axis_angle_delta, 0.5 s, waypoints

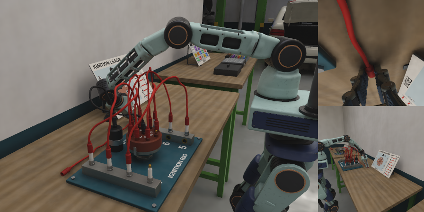R 633 -4 843, 1 -71 -71, 100 2 0, 15. Base. Camera 51 947 1328, 39 -85 -36, -91 -42 0

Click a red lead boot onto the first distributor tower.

position: 0.1 0.0 0.0; gripper: 0.8
base: 0.0 0.0 0.0
